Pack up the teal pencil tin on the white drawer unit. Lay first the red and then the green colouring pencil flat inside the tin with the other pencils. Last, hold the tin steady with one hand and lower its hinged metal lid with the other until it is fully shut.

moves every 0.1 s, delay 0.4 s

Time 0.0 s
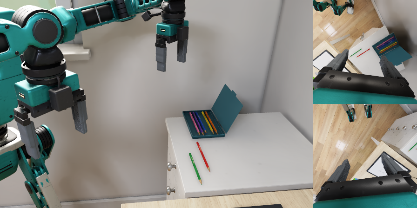C528 R456579360500600500563500578094e399534314 L514575456500600500562500578094e472542513

hold
R500502500 L500502500
R500507500e500507500 L500507500e500507500
R500513500e500513500 L500513500e500513500
R500518500e500518500 L500518500e500518500
R500523500e500521500 L500523500e500521500
R500527500e500524499 L500526500e500524501
R500522500e500521500 L500522500e500521500
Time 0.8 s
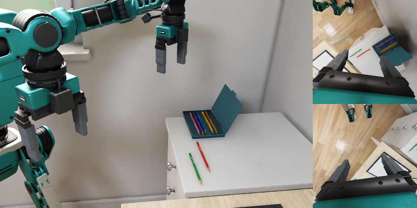C528 R456582360500600500563500578094e399535314 L514578456500600500562500578094e472543513

R500518500e500519500 L500519500e500519500
R500518500e500519500 L500518500e500519500
R500519500e500519500 L500519500e500518500
R500519500e500519500 L500519500e500519500
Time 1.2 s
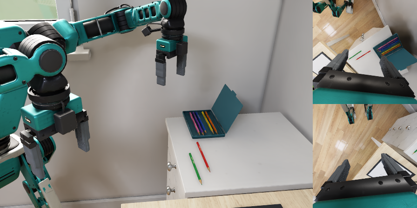C528 R456592360500600500563500578094e399545314 L514588456500600500562500578094e472552513

R500519500e500520500 L500519500e500520500
R500519500e500520500 L500520500e500520500
R500519500e500519500 L500519500e500519500
R500519500e500519500 L500518500e500519500
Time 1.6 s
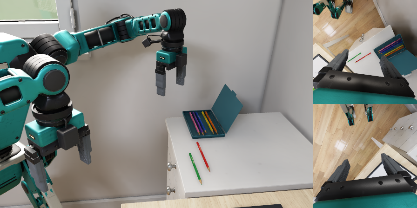C528 R456601360500600500563500578094e399553314 L514597456500600500562500578094e472561513

R500520500e500519500 L500519500e500519500
R500519500e500519500 L500519500e500519500
R500517500e500518500 L500517500e500518500
R500513500e500515501 L500513500e500516499
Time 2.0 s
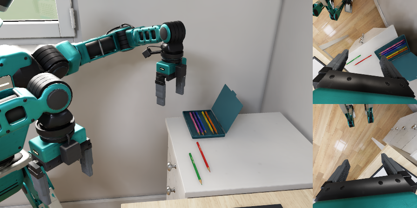C528 R456609360500600500563500578094e399562314 L514605456500600500562500578094e472570513

R500507500e500510501 L500507500e501511499
L500502500e500505500
Le500500500
hold
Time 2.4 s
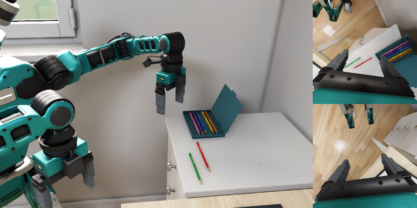C528 R456617360500600500563500578094e399570314 L514613456500600500562500578094e472578513

hold
hold
L504504497500503500460
L508508494500506500460
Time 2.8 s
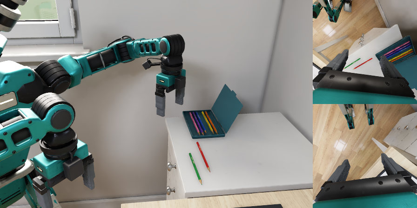C528 R456618360500600500563500578094e399573314 L514614456500600500562500578094e472581513

L512511491500509500460
L514513489500512500460
L517516487500514500460e510495488
L519518485500515500466e512497485
L520520484500516500500e513497483
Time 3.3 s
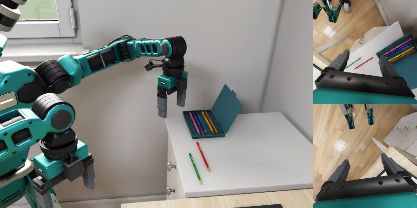C528 R456618360500600500563500578094e399573314 L516616455500600500566500575084e473579512

L521519483499517499500
L521520484499517499500
L521519484500517499500
L520518484500516500500
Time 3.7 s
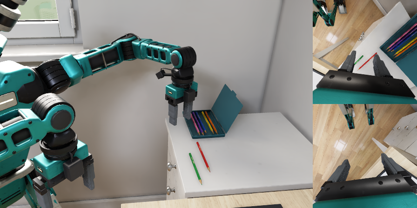C528 R456618360500600500563500578094e399573314 L523623449499600500580500560048e478576506

L520518485500515500500
L518519487500514499500
L514518489500512499500
L509517493499507500500
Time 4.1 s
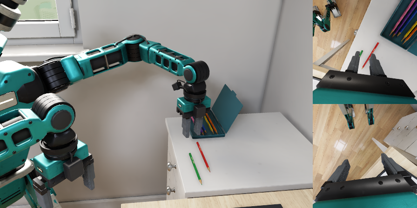C528 R456618360500600500563500578094e399573314 L533631442500600500593500537032e484574497

L505516497499503500500
L502512499
L500506499
L500502500500500499500
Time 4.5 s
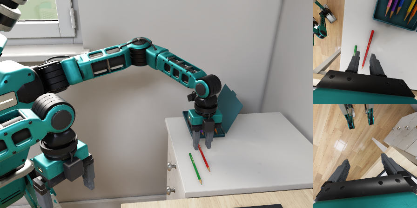C528 R456618360500600500563500578094e399573314 L540640436500600501599500516032e489574487

hold
hold
L500500500
hold
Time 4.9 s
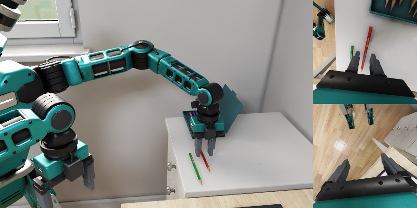C528 R456618360500600500563500578094e399573314 L542645435500600500599500514032e490576485

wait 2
L500501500
L500503500
L499505500
L500505500
L500505500
L500505500
